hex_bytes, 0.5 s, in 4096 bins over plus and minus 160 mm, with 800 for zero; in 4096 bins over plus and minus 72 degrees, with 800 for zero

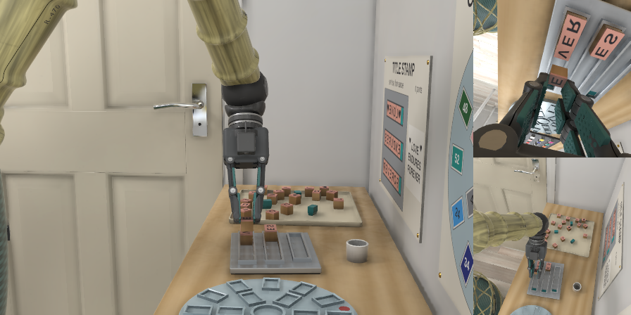R 16 266 902, 1 89 -45, 100 -1 0, 21. Camera 1150, 0 18 98, 100 1 0

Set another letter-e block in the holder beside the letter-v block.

8A97FA91F80B7F17FAD75
